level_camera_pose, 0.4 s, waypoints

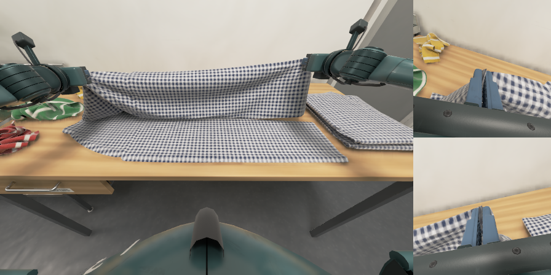R 363 151 564, 0 22 98, 100 1 0, 5. L -414 172 499, -14 23 96, 99 0 15, 4. Base. Head 0 43. Camera 1201, 0 68 73, 100 0 0
R591538391500522598600501500005 L396543375486523596599500515004 B500500500 E500500

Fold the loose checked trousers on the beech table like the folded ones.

R591538391500521598600501500002 L397543375486523596599499515001
